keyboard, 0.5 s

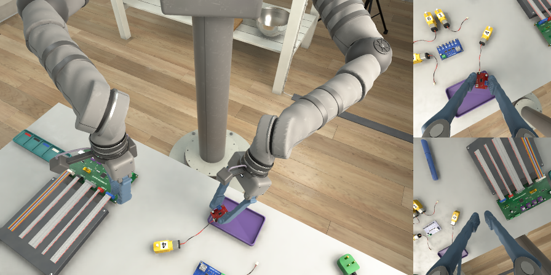R -201 593 302, -10 99 -9, -62 1 78, 13. L 28 674 293, -42 87 -25, -44 5 90, 29. Camera 724, -1 79 61, 100 1 0

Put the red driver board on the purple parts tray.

L> d11 f3 w2 i3 l2 x28
